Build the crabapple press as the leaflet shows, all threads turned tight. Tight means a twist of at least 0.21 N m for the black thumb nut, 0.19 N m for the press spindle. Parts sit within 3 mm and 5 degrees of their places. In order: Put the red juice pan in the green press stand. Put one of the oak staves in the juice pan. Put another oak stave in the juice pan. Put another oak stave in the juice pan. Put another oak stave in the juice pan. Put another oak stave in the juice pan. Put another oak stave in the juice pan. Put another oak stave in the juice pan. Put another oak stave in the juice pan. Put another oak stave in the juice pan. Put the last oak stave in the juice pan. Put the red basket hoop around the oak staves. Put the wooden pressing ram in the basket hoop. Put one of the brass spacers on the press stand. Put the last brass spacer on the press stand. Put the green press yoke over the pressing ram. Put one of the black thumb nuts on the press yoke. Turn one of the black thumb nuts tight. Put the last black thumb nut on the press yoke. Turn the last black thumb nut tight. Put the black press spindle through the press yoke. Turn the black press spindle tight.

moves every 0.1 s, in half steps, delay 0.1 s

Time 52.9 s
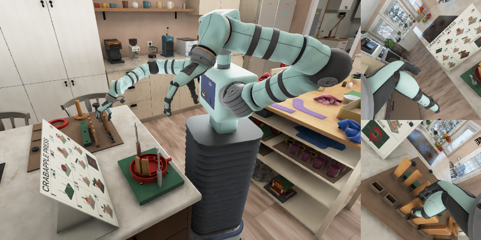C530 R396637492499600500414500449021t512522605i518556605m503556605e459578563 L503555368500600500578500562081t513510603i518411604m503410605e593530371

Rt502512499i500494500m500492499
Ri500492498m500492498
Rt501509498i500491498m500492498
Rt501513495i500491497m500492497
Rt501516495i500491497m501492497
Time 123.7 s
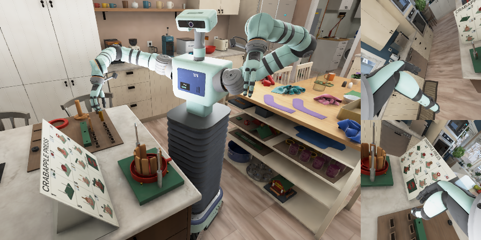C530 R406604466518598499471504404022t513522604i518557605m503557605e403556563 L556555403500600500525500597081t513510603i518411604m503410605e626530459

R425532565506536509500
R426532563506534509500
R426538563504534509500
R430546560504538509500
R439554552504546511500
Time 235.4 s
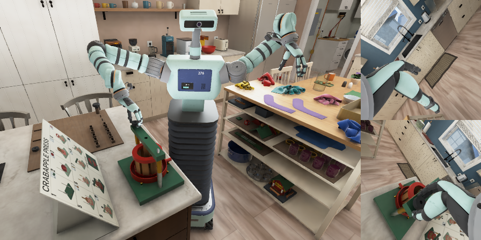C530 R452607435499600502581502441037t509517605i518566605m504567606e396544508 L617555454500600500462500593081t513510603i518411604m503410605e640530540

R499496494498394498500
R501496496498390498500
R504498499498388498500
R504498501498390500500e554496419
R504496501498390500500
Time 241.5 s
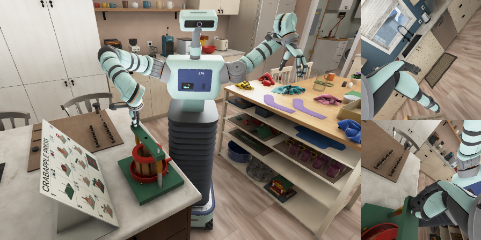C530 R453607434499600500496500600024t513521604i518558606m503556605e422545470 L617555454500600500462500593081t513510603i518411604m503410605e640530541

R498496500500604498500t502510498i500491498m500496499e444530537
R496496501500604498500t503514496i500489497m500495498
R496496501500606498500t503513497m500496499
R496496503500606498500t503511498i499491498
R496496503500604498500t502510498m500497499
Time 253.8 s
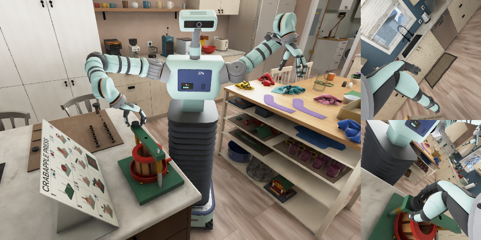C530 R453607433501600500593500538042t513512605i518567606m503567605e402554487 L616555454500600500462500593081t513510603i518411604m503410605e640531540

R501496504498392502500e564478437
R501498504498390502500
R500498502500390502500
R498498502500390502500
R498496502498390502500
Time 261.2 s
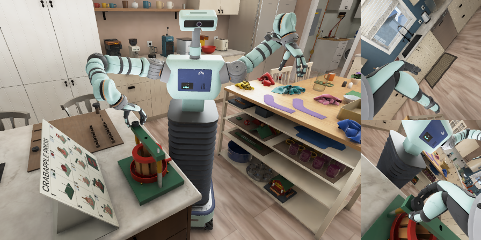C530 R453608433501600499587499550042t513512605i518567606m503566605e404555485 L616555454500600500462500593081t513510603i518411604m503410605e640530541

R500498502500392502500
R500496502498390502500
R500496502498390502500e565452465
R499496504498392502500
R497496505498392502500
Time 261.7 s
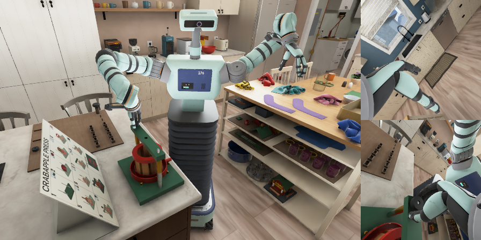C530 R453608433501600500503500600042t513512605i518567606m503566605e420547471 L617555454500600500462500593081t513510603i518411604m503410605e640530541

R496498503498392502500
R496498503498390502500
R496496503500392500500
R496496503500392500500
R496498503498392500500
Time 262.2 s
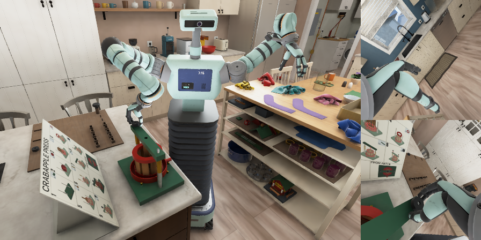C530 R453608434500600500415500553042t513512605i518567606m503566605e428536471 L617555454500600500462500593081t513510603i518411604m503410605e640530541

R498498502500394500500
R498496502500422500500
R498496502500466500500
hold
R500498500500500498500
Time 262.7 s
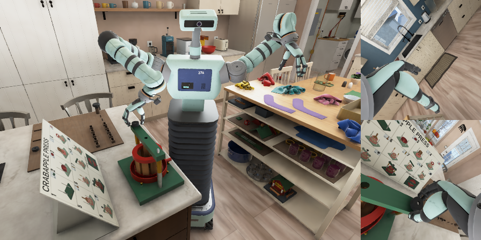C530 R453607434499600500402499479042t513512605i518567606m503566605e423530478 L617555454500600500462500593081t513510603i518411604m503410605e640530541

hold
R499498504t500502500i500499500
Rt500506500i500493500m500495500
Rt500506500i500495500
Rt500505500i500494500m500495500
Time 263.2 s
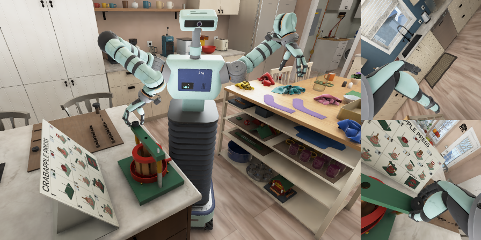C530 R453607434500600500402500479036t513515605i518564606m504564605e423530479 L617555454500600500462500593081t513510603i518411604m503410605e640530541

Rt500505500i500494500m500495500
Rt500504500m500495500
Rt500501500i500498500m499500500
Rt502519494i500487496m500496498
Rt504534485i499476490m500491496
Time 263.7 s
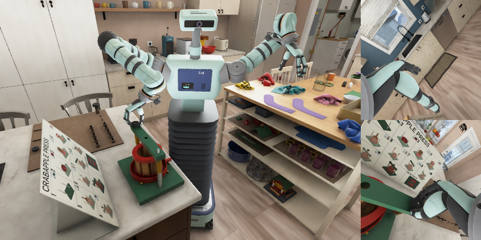C530 R453608434500600500402500479027t513519605i518559606m503559605e423531479 L617555454500600500462500593081t513510603i518411604m503410605e640530541

R498498502500526500500t505537482i499474489m501488496
R498496500500568500500t505536483i499473489
R498496500500594500500t504533485i500474490
R498496502500600500500t503528489i501479493m500493498
R498496502500600500500t502521493i503483495m500496499
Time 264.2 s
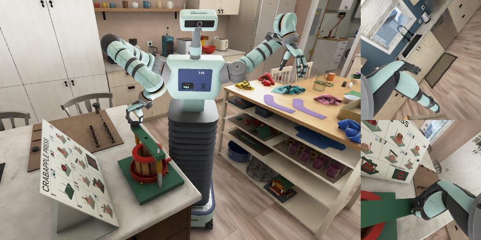C530 R453608434500600500402500522022t513522604i514558605m503555604e427533474 L617555454500600500462500593081t513510603i518411604m503410605e640530541

R498498502500600502500t500515496i504487497m501498500
R496498503500600502500t501510498i500490498m501499500
R496498503498600500500t502508498i499492498m501500500
R498498502498598500500t502506499i499494499
R498498502500598500500t502505499i500495499
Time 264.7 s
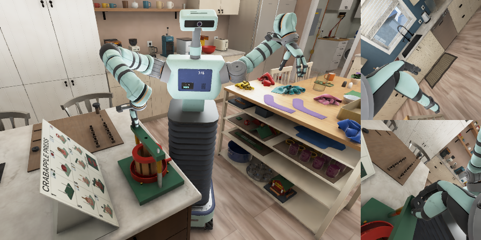C530 R453608434500600500471500596024t511521604i518558606m504557605e426541469 L617555454500600500462500593081t513510603i518411604m503410605e640530541

R498498502500600500500t502504499m499500500
R498498502500600500500t502505499
R496498503500600500500t503508498i499493498
R496498503498600500500t503513497i499490497m500497499
R498498502498600500500t504518495i499487496m501495498
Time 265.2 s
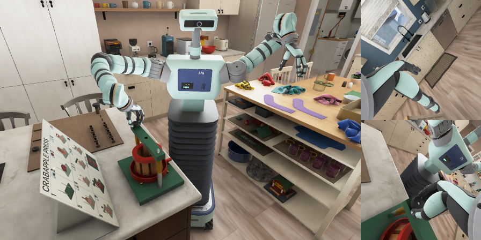C530 R453608433499600500561500580025t512520604i518558606m503557605e412552476 L617555454500600500462500593081t513510603i518411604m503410605e640530541

R498498502498600498500t504521494i499484495m501494498
R498498502498600498500t504522493i499484495
R498498502500600500500
R499498504500600500500t504520494
R499498504498600500500t504518495i498486496m500496499
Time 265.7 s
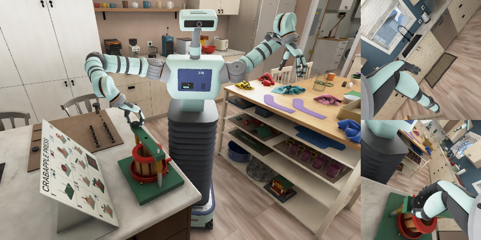C530 R453608433499600501600501497023t512522604i519558606m503556604e398555493 L617555454500600500462500593081t513510603i518411604m503410605e640530541

R499498504498600500500t505516496i498487497m500497499
R499498504498600500500t504512497i498489497m500498499
R500498502496572499500t503509498i499491498m500499500
R502498502496532499500t502506499i500492498
Rt501506499i500493498m500501500
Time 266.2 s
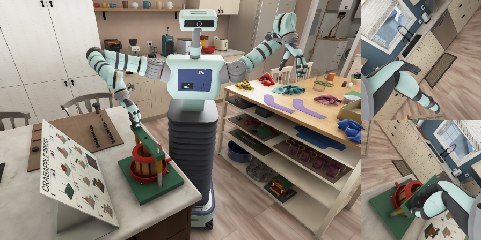C530 R452608434501600500567500426024t514521604i518558606m503556605e393552508 L617555454500600500462500593081t513510603i518411604m503410605e640530540

R500498502
Rm501500500
Rt501503499i500497499m500499500
Rt501500500i500500501m500499500
Rt500499500i500501500m500501500
Rt500498500i500502500m500502500
Rt500498500i500502500m500503500
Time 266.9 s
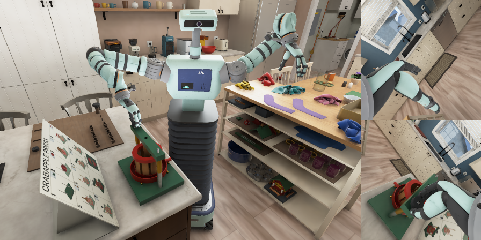C530 R452608433500600500567500426027t514519605i518560606m503557605e393552508 L617555454500600500462500593081t513510603i518411604m503410605e640530540

Rt500496500i500503500m500504500
Rt500493500i500507500m500507500
Rt500494500m500507500
Rt499496500
Ri499501500
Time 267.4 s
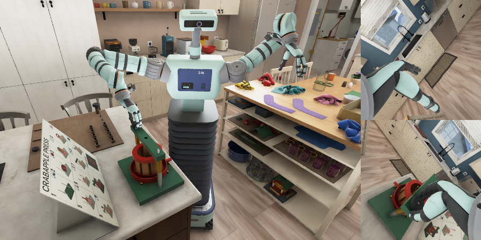C530 R452608433500600500567500426041t513512605i518566606m503565605e393552508 L617555454500600500462500593081t513510603i518411604m503410605e640530540

hold
hold
R500498502500472500500
R500498502500430502500
R500496502500402500500t500501500
R500496500500394498500e521512437
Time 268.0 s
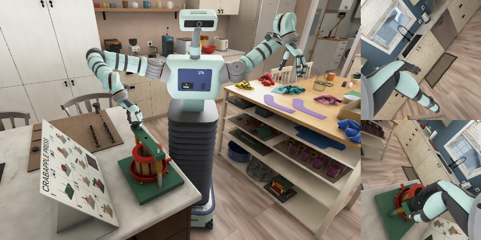C530 R452608434499600500588501452043t513511605i517567606m503567605e394553505 L617555454500600500462500593081t513510603i518411604m503410605e640530540

R502496500500394500500
R502496502500394500500
R502498502500392500500
R503498504500394500500
R501496504498394502500
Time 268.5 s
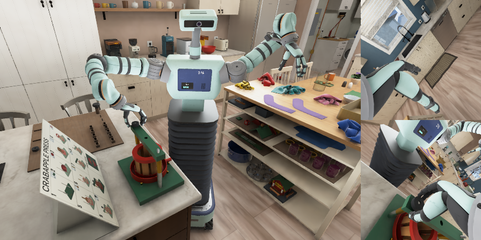C530 R453608433501600500592499540042t513512605i517567606m503567605e402556487 L616555454500600500462500593081t513510603i518411604m503410605e640530541

R500498502498394502500e565472437
R500498502498394502500
R498496502498394502500
R499496504498394502500
R499498504498392502500
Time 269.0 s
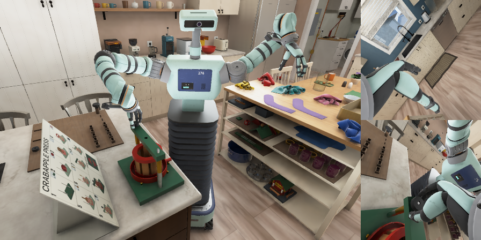C530 R453608434502600500506500600042t513512605i517567606m503567605e418549472 L617555454500600500462500593081t513510603i518411604m503410605e640530541

R496498503498392502500
R496496503498392502500
R498496502498394502500
R496498503498394500500
R496498503500396500500
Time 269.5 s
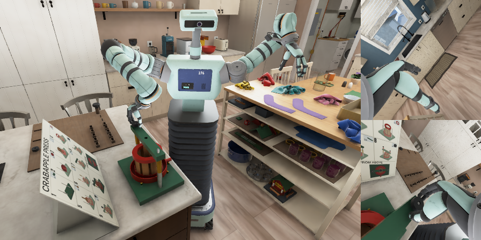C530 R453608434500600500419500558042t513512605i517567606m503567605e428538470 L617555454500600500462500593081t513510603i518411604m503410605e640530541

R496496503500396500500
R498496502500422500500
R500498502500466500500
R498498502
hold
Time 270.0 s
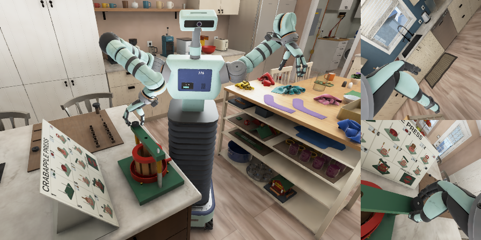C530 R453608434500600500400500496042t513512605i517567606m503567605e425532476 L617555454500600500462500593081t513510603i518411604m503410605e640530541

hold
hold
hold
hold
R496498503
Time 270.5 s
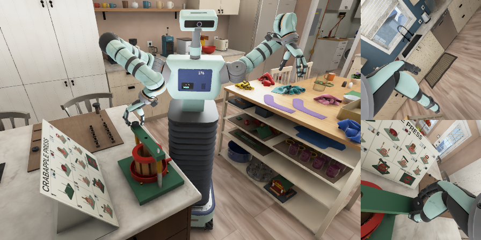C530 R453608434500600500400500497042t513512605i517567606m503567605e425532476 L617555454500600500462500593081t513510603i518411604m503410605e640530541

hold
hold
Ri500499500
Rt500505500i500494500m500494501
Rm500490501
Rt500505500i500494499m500495500
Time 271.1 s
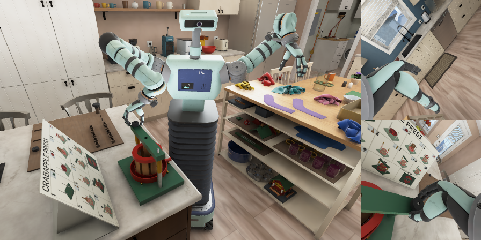C530 R453608434500600500400500497040t513513605i517565606m503566605e424532476 L617555454500600500462500593081t513510603i518411604m503410605e640530541

Rt500504500i500494500m500494500
Rt500504500
Rt500504500
Rt501510498i500493498m500497499
Rt502526491i500483494m500492497
R498498502500528500500t504534486i500478491m500490495
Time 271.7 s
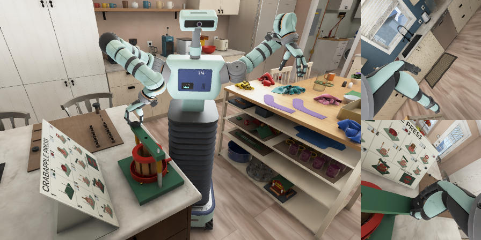C530 R453608434500600500400500497025t513519605i517558606m503556606e424532476 L617555454500600500462500593081t513510603i518411604m503410605e640530541

R500496502498570500500t503527490i499483493m500493497
R500496500498598500500t504523492i498484495
R500496500500606500500t504517495i497488496m501496499
R498496502500604500500t504512497i499490497m501497499
R498496502500604500500t504508498i500492498m501498499
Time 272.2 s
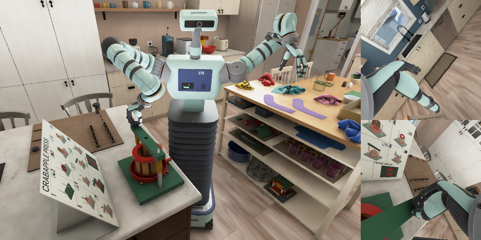C530 R453608434500600500418500558022t511521604i518557605m503555605e428536471 L617555454500600500462500593081t513510603i518411604m503410605e640530541

R498496500500604500500t503506499i500493499m500498500
R498496500500606500500t503505499i499495499m500499500
R498496500498606500500t503504500
R496496501498606500500t502503500i499495499m500499500
R496496501500606498500i500496499
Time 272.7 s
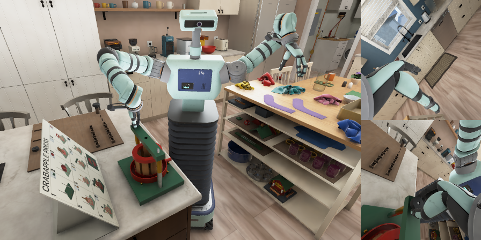C530 R453608434500600500493500600024t512520604i518558606m503555605e420547470 L617555454500600500462500593081t513510603i518411604m503410605e640530541

R496498501500606498500
R496498503500606500500t501503499
R496498503500606500500t501502499
R496498503498606498500
R496496503498606498500t502504499i499495499
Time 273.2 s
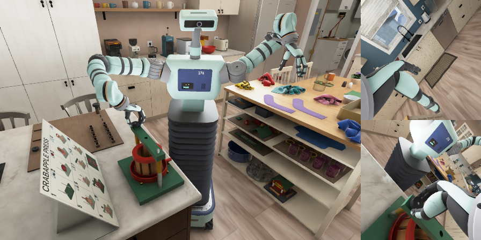C530 R453608433499600501585500552025t512519604i518558606m503556605e404556483 L617555454499600500462500593081t513510603i518411604m503410605e640530541

R496496503500606500500t502509499i499492498m501497499
R496498503500606500500t503515497i499488497m501495498
R496498503498606498500t503521494i499484495m501493497
R498498502498606498500t503518495i499485496
R499496504498578498500t502514497i499488497m500495499
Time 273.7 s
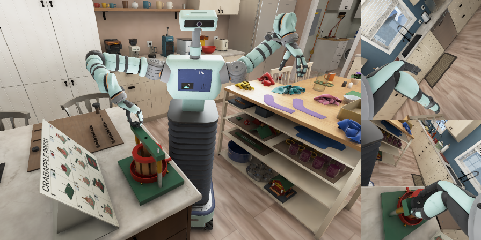C530 R453608433499600501590501456023t513521604i518558606m504555605e394554503 L617555454500600500462500593081t513510603i518411604m503410605e640530541

R501496504498536498500t502511498i499490498m500496499
R500496502t502508498i499492498m500497499
Rt503505499i500494499m500498499
Rt502504499i500496499m500499499
Rt501502500i500498500m500499500
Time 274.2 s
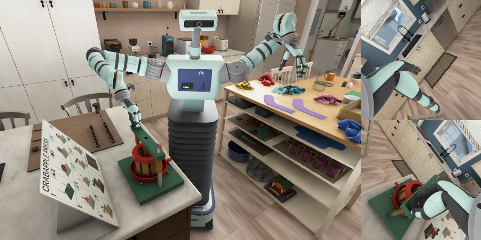C530 R453608433500600500569500428024t513520605i518558606m503555605e393552508 L617555454500600500462500593081t513510603i518411604m503410605e640530540

Rt499501500i499500500m500500501
Rt499500500i500501500m500501500
Rt500499500i500501500m500502500
Rt500498500i500502500m500503500
Rt500496500i500503500m500504500
Rt500492499i500509499m500509499
Rt500494499i500507499
Rt501496500m500506500
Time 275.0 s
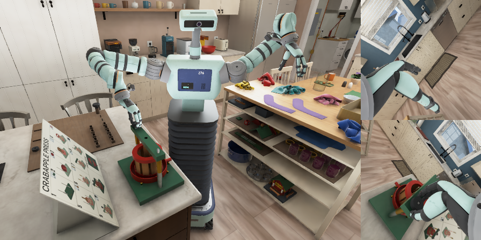C530 R453608433500600500569500428034t512515605i518563606m503561606e393552508 L617555454500600500462500593081t513510603i518411604m503410605e640530540

Ri500501500
R500498502500472500500
R500498502500430500500t500501500i500499500
R500496500500404500500t500501500e514510453
R500496500500398500500
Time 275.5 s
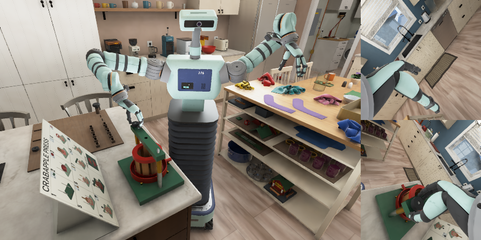C530 R452608434500600501589501455043t513512604i518567605m503567606e394553505 L617555454500600500462500593081t513510603i518411604m503410605e640530540

R502496500500396498500
R502496502500394498500
R503498504498396500500
R503498504498396502500
R501496504500396502500
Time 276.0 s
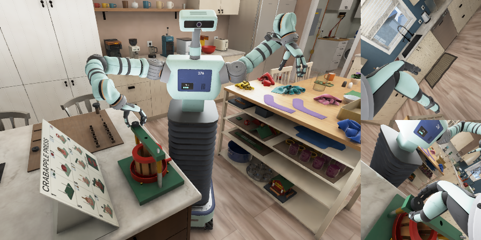C530 R453608433501600500587499549042t513512604i518567605m503567606e402557487 L616555454500600500462500593081t513510603i518411604m503410605e640531540

R500496502500396502500e562476440
R500498502498396502500
R500498502498396502500
R498498502498396502500
R496496503498396502500
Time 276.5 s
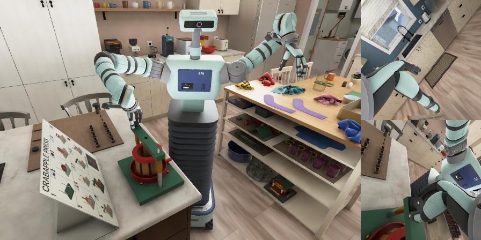C530 R453608433501600500508499600042t513512604i518567605m503567606e417550472 L617555454500600500462500593081t513510603i518411604m503410605e640531541

R497496505498394502500
R496498503498394500500
R498498502500422500500
R498496502500466502500
hold
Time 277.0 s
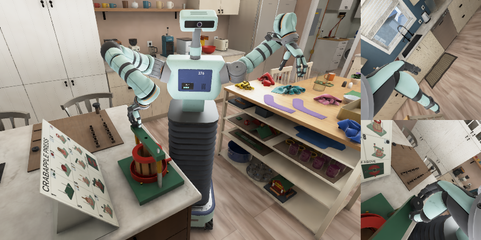C530 R453608434500600501431500573042t513512604i518567605m503567606e427539470 L617555454500600500462500593081t513510603i518411604m503410605e640531541

hold
hold
hold
Rt500503500i500497500m500496500
Rt500509500i500491500m500491500
Rt500502500i500498500m500498500
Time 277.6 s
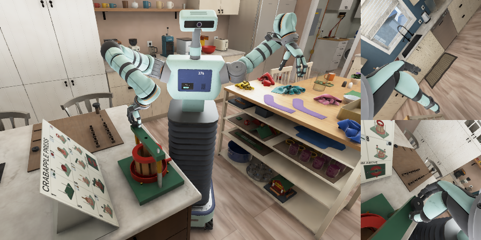C530 R453608434500600500431499572041t513512604i518566605m503566606e427539470 L617555454500600500462500593081t513510603i518411604m503410605e640531541

Rt501515497i500491498m500495498
Rt500501500i500498500m500497500
Rt500503500i500496500m500495500
Rt500497501i500502501m500496501
Rt501508498i500495499m500498499
